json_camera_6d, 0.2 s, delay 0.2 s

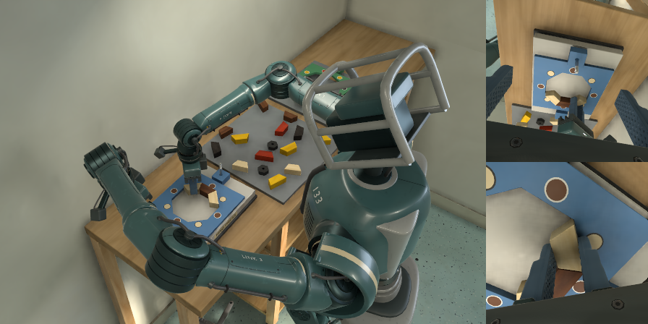R -148 72 1463, 0 72 69, -17 -68 71, 25. L -240 108 1152, 17 53 83, -80 -42 43, 110. Base. Camera 1139, 0 -71 -70
{"right": {"position": [-0.148, 0.072, 1.463], "rotation": [-0.985, 0.122, -0.126, -0.175, -0.680, 0.712], "gripper": 0.025}, "left": {"position": [-0.240, 0.108, 1.152], "rotation": [-0.580, 0.738, -0.346, -0.796, -0.424, 0.431], "gripper": 0.110}, "base": [0.000, 0.000, 0.000]}

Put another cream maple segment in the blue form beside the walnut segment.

{"right": {"position": [-0.148, 0.072, 1.463], "rotation": [-0.985, 0.121, -0.126, -0.175, -0.680, 0.712], "gripper": 0.040}, "left": {"position": [-0.240, 0.108, 1.152], "rotation": [-0.580, 0.738, -0.346, -0.796, -0.424, 0.431], "gripper": 0.110}, "base": [0.000, 0.000, 0.000]}
